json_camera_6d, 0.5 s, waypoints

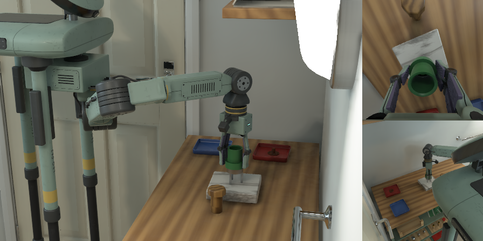R 162 119 1758, 1 95 32, -83 -17 54, 58. Base. Camera 776, -1 -95 -32
{"arm": {"position": [0.162, 0.119, 1.758], "rotation": [-0.561, 0.266, -0.784, -0.828, -0.168, 0.535], "gripper": 0.058}, "base": [0.000, 0.000, 0.000]}

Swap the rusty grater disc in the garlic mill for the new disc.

{"arm": {"position": [0.162, 0.119, 1.758], "rotation": [-0.354, 0.298, -0.887, -0.935, -0.103, 0.339], "gripper": 0.069}, "base": [0.000, 0.000, 0.000]}
